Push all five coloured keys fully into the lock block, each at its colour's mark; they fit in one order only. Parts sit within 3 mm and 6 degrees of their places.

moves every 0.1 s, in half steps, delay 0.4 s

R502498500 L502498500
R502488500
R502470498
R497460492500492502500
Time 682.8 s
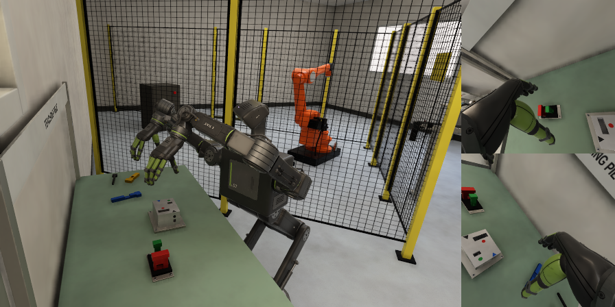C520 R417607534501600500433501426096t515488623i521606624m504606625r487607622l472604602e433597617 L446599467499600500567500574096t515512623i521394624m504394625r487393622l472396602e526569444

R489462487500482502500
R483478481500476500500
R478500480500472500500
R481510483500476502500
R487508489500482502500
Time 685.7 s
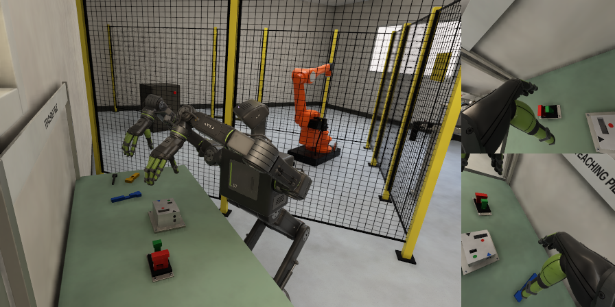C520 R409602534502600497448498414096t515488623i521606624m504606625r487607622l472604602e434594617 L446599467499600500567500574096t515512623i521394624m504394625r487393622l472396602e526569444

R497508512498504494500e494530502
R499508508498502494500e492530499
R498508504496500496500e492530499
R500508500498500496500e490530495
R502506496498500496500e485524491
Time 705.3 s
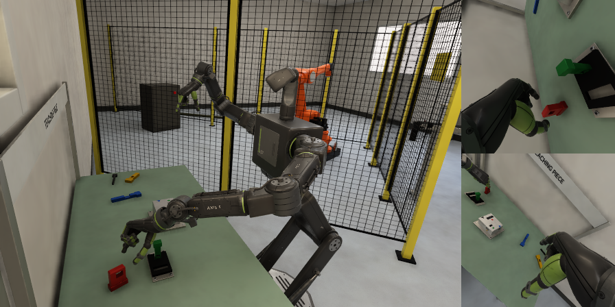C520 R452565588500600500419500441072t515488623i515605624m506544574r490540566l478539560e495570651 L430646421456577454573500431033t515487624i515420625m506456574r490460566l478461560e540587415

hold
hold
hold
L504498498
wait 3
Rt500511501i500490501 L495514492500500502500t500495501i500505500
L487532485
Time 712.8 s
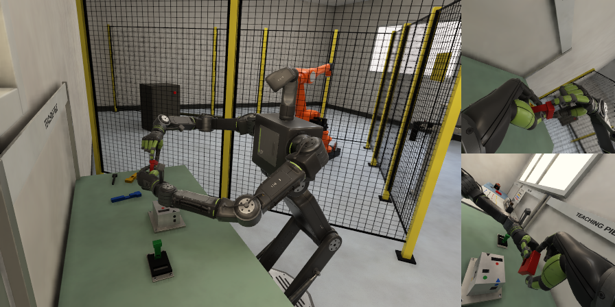C520 R424609528499586448495448415038t515509624i516581625m506544574r490540566l478539560e473591628 L422615517499492600600493501003t515467624i516443626m506455563r490457556l478458551e521620449

Rt500504500
Rt501513499i502485499m500500499r500500498l501500499
Rt502528494i503470494m500500497r500500497l501500497
Rt503540487i505458487
Rt504540487i505460487m500500497r500500497l501500497
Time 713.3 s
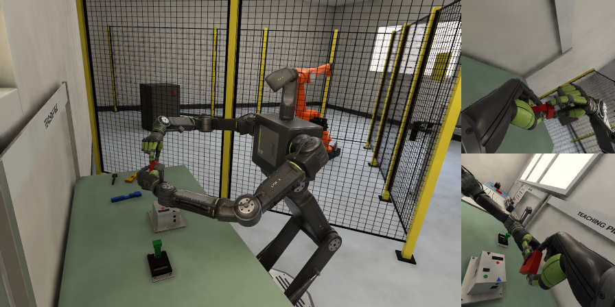C520 R424610527499586449495449414033t515514624i515581625m506544574r490540566l478539560e473591628 L422615517499492600600493501003t515467624i516443626m506455563r490457556l478458551e521620449

Rt504541486i503459485m500500497r500500497l501500497 Lt509461480
Rt507541486i493460485m500500497
R504496498t511540486i494459484m500500497r500500497l500500498
Ri502459486m501500497r500501497l500500498
hold
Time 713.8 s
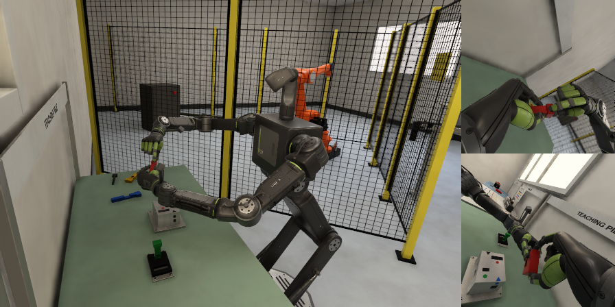C520 R424610527499586449494449414029t513517624i527577626m506544571r490540563l479539557e473591628 L422615517499492600600493501003t511468624i517445625m506455563r490457556l478458551e521620449

Rm500500497r500501497l500501498
Lt506470487i506529485
Lt502489497i502511496
Rt502541486i506460486m500501498r500501499l500501499 Lt499501500i500499500
Lt499504500i500497500
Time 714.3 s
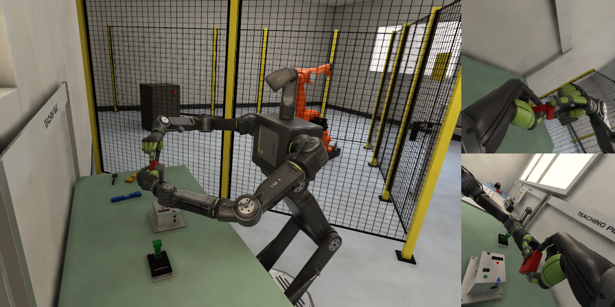C520 R424609527499586448495448414030t518517625i515578625m507544566r490541559l479539553e473591628 L422615517499492600600493501003t516468624i516444626m506455563r490457556l478458551e521620449

Lt499506500i500497499
Rt500541486r500501499l500501499 Lt499516500i499484499m500501505r500502503l500501501
Lt500517500i500475498m500501504r500501503l501502505
Lt500512500i499479499m500501508r500502506l500501504
Li500492500m500500506r500500504l500501503
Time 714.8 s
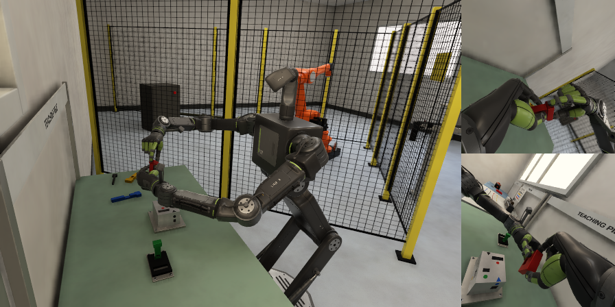C520 R424610527499586448495449414030t519516625i513578625m506545563r490542557l478541552e473591628 L422615517499492600600493501007t515470624i516440626m506455563r490457556l478458551e521620449

Li500501500m500500506l500500502
Lm500500504r500500502
Rt499541486r499501500 Li500502500r500500502l501500502
Lr500500502
Lr500500502l501500502
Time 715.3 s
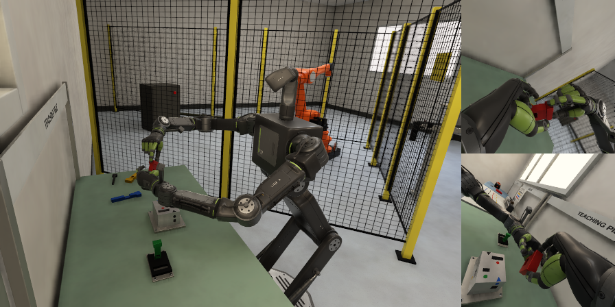C520 R424610527499586449495449414030t519516625i513578625m506545563r490542556l478542551e473591628 L422615517499492600600493501034t515486624i515418625m506456571r490459562l478460555e521620449

hold
hold
L504498496r500501501l500500501
L504500478
L507500453
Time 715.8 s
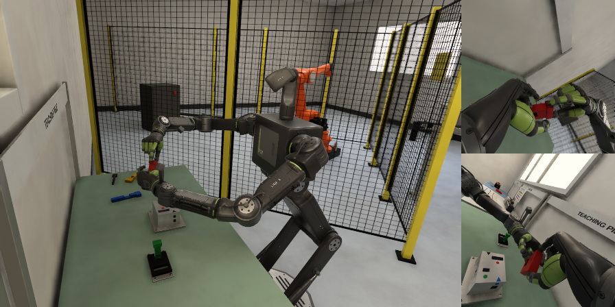C520 R424610527499586449495449414030t516516624i513578625m506545563r490543556l478542551e473591628 L422615517499492600600493501033t515487624i515420625m506456574r490459565l479460558e521620449

L517500427494500500500
R504498496 L531500409486500501500
R509500487504508500500 L557494407474500500500
R514504479510518499500 L578490416462500499500e566444393
R522504470516528499500e496462502 L588486423456500499500
